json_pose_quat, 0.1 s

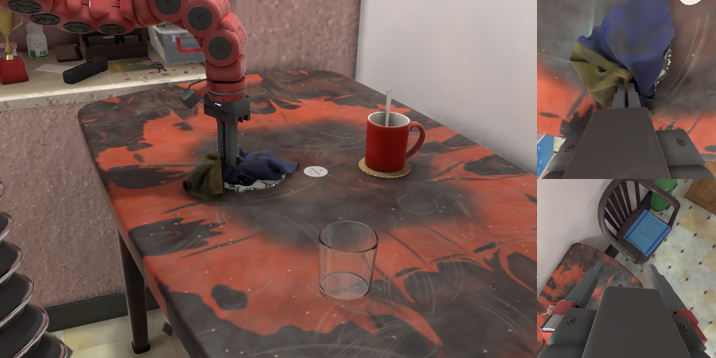R 748 -93 1241, 49 6 -87, -21 -96 -19, 80. L 287 385 744, 0 -1 -100, 95 -32 1, 5. Camera 790 -563 1275, -36 81 -46, 91 41 1
{"right": {"position": [0.748, -0.093, 1.241], "rotation": [0.066, -0.958, 0.127, -0.249], "gripper": 0.080}, "left": {"position": [0.287, 0.385, 0.744], "rotation": [0.005, 0.813, 0.582, -0.001], "gripper": 0.005}}

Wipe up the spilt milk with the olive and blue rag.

{"left": {"position": [0.259, 0.432, 0.741], "rotation": [0.002, 0.813, 0.582, 0.001], "gripper": 0.000}}
